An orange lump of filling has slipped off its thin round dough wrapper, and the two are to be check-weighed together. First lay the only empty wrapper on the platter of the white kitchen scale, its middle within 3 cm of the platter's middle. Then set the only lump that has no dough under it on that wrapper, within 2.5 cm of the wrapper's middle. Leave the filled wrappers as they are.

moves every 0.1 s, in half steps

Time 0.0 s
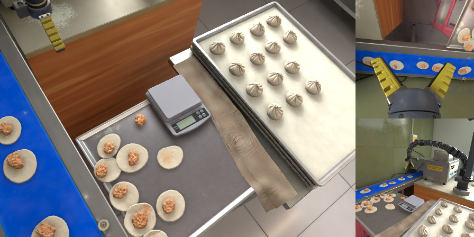C561 R441641378500600501559501419088e459576421

hold
R508502493498506499500
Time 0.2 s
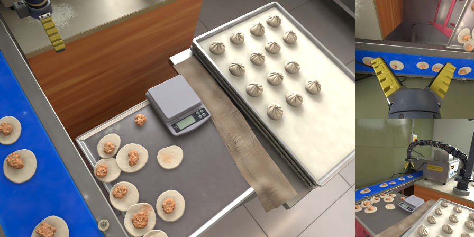C561 R441641378500600501558501419088e459577421

R521508487495516497497
R542518476490530494500
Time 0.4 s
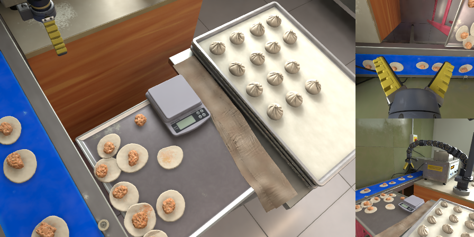C561 R444642376501600498552498414086e460577420

R562526462484546491497
R582536451483560485500
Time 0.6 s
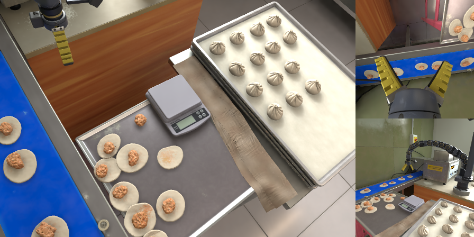C561 R452646371504600491534490406083e463577419

R599542442481572482496
R607546435479578476500
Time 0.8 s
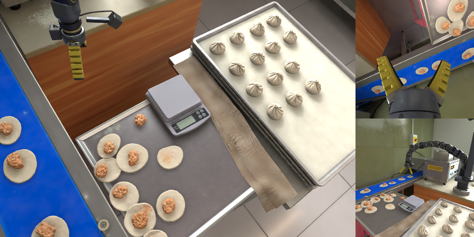C561 R463651364507598482505482402080e469579417

R610546434479578472496
R610546434482578467500
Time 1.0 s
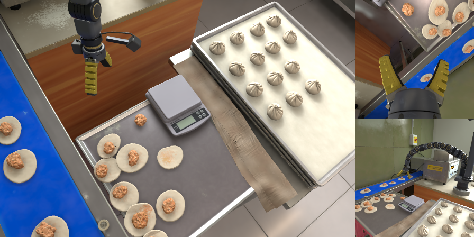C561 R475656357511595472475475406077e475583414

R611546433486576460496
R611548433488574456500
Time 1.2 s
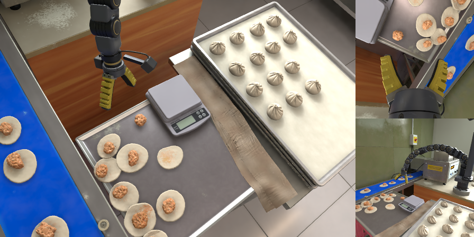C561 R487661349516592464446478419074e481589411

R608550433488574456496
R602550437487570458500
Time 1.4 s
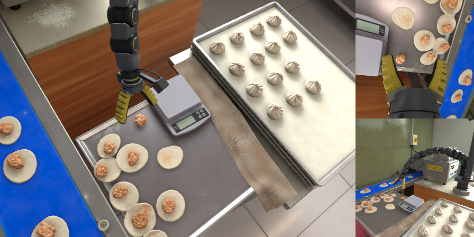C561 R499666342519587454423485438071e488596408

R597556441487562462496
R585558450491546472500
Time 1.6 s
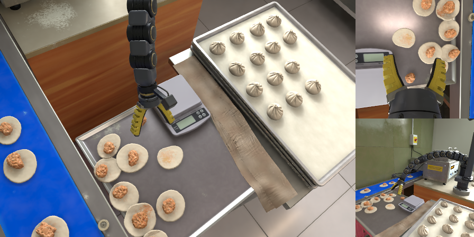C561 R509673336520582447410494457068e496604406

R571560458495528481500
R550548466496514491500
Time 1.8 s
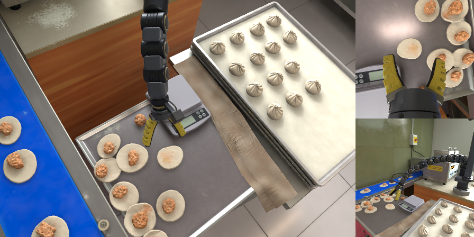C561 R516679331520580444406499465068e502614404

R533534480499506495500
R519520490499502497500
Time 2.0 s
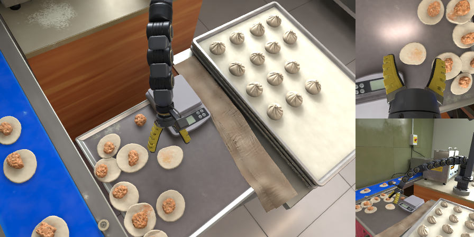C561 R519683330520580444406500466068e505622403

R506508497498502499500
hold
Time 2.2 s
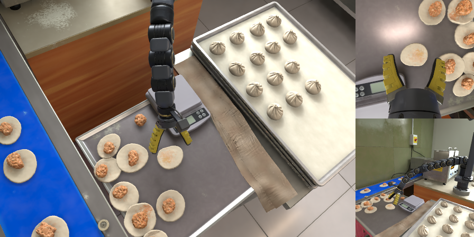C561 R519683330520580443406500467068e506624403

hold
R500502500500498500495
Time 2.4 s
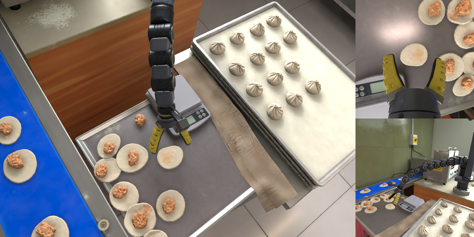C561 R519683330520580443406500467068e506623403

R501510498
R501520498500500500492
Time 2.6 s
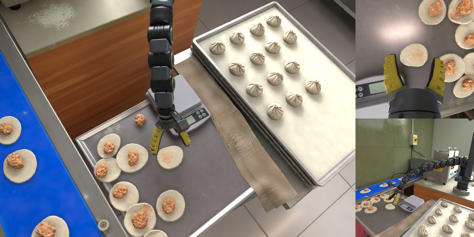C561 R519684329520580443406500467062e505625403

R503530499
R501536498
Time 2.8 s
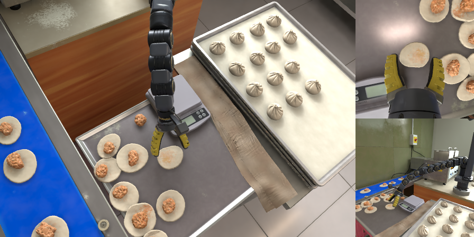C561 R519688329520580443406500467061e506629403

R501532498
R500524500
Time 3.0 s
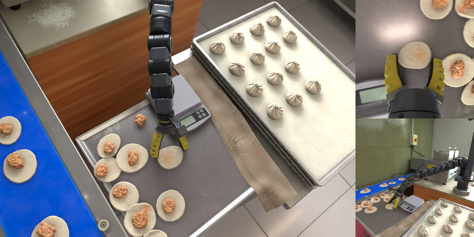C561 R520691329520580443406500467061e506634404

R500514500
R498504499499500502484e494502499
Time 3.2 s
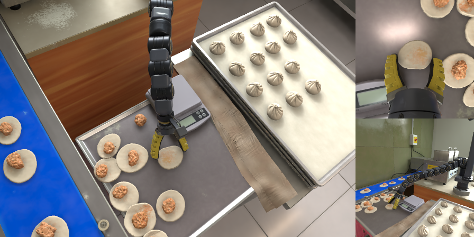C561 R519692329520580443406500467061e506637404

hold
R498502503500498500470
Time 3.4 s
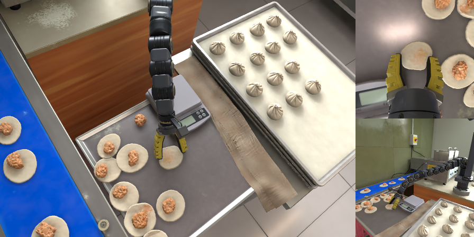C561 R520691329520579443406500466045e505636404

R494504503500500500500
R495504501500500500490
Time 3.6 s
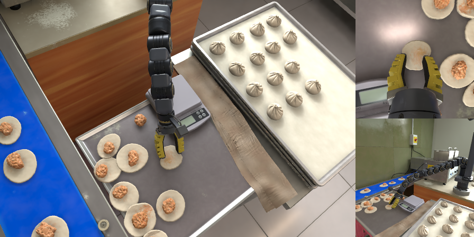C561 R520691329521579443406500466031e505634404

R496506500502500501490
R500506500502500501490
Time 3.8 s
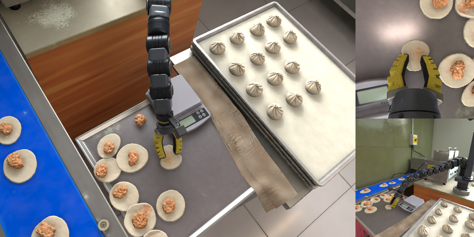C561 R519691329521579443406500466023e504635404

R503508502500500500490
R503508502500500500490
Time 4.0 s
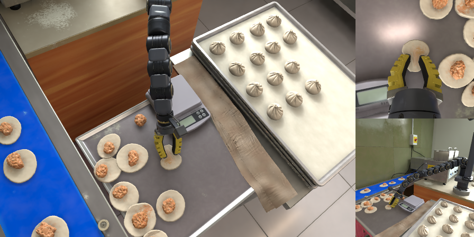C561 R519691329520579442406500466016e504635404

R503508502502500501491
R503506502502500501493
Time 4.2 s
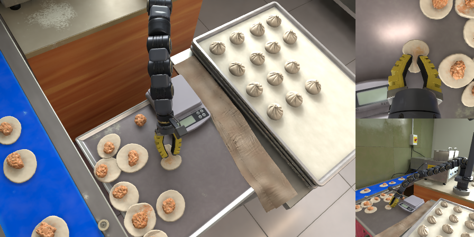C561 R519691329520579442406499467009e505635404

R502504501502500501494
R502502501
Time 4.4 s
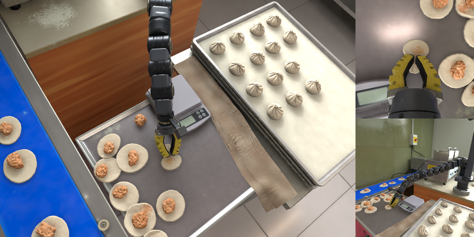C561 R519691329520580443406499467003e505636404

R502498501
R502494501
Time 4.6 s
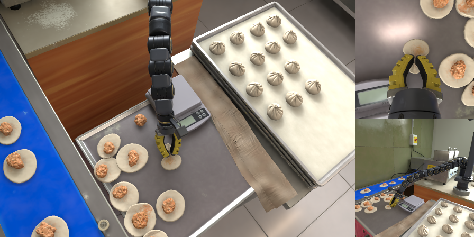C561 R520691329520580443406499467003e505636404

R500490500
R500488500500500500513
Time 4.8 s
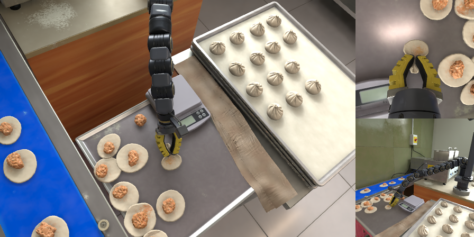C561 R520690329520580443406499467003e505634404

R499492502
R497498505500500500522
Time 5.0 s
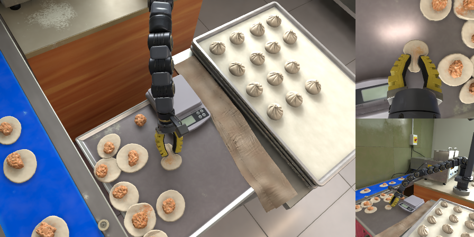C561 R519689329520580443406499467024e505632403

R496504507
R498508508
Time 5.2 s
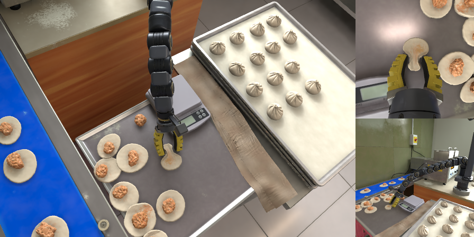C561 R519690330520580443406499467030e505630403

R498508503
R499510502
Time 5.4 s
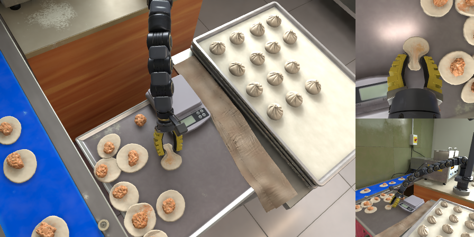C561 R519691331520580443406499466030e504630403

R500508500
hold
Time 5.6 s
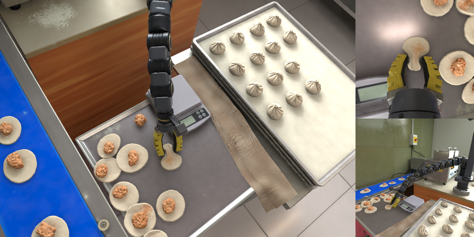C561 R519691331520580443406499467030e504630403

R500504500501500498497
hold
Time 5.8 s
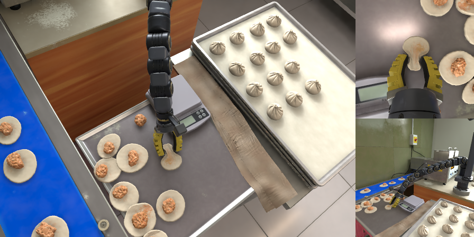C561 R519691331520579443406500467029e504630403

R500504500500500500500
hold
hold
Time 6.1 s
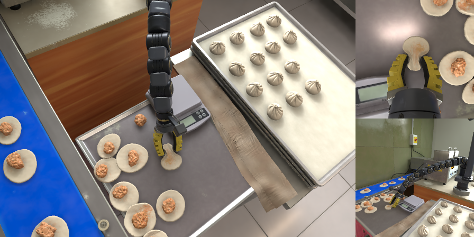C561 R519691331520579443406500467029e504630403

R502504501500500500490
R502506501500500500490
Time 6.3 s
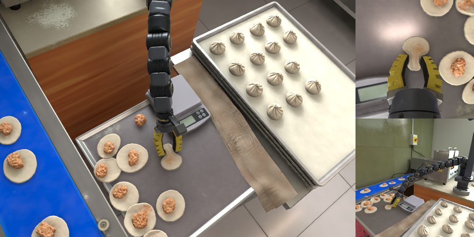C561 R519691331520579443406500467023e504630403

R500508500500500500490
R500508500502500501490
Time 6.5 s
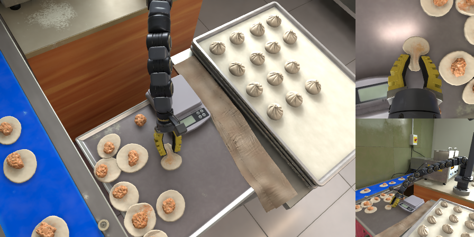C561 R519691331520579442406500467017e504630403

R500506500502500501492
R500506500500500500493
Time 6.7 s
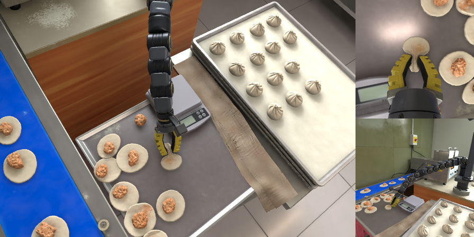C561 R519691330520579443406500467009e504631403

R499504502
R499502502
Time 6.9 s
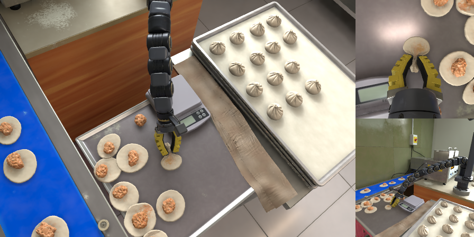C561 R519691331520579442406500467009e504630403

hold
R498500499
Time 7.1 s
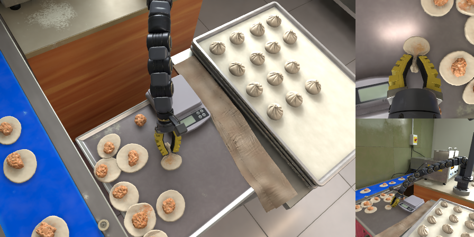C561 R519691331520579442406500467009e504630403

R498498499
R500494500
